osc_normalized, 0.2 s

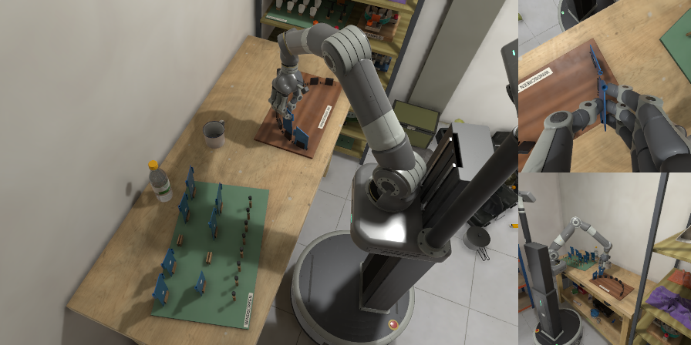R 421 -375 166, -2 21 -98, 72 68 13, 0, tips 0 -12 175, 30 8 178, 0 8 177, -30 11 178. Base. Camera 361 697 1338, 9 -55 -83, -99 -15 0

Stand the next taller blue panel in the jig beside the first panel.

[-0.009, 0.007, -0.059, 0.000, 0.000, 0.000, 1.00, 0.000, 0.000, 0.000, 0.000, 0.000, 0.000, 0.000, 0.000, 0.000, 0.000, 0.000, 0.000, 0.000, 0.000, 0.000]
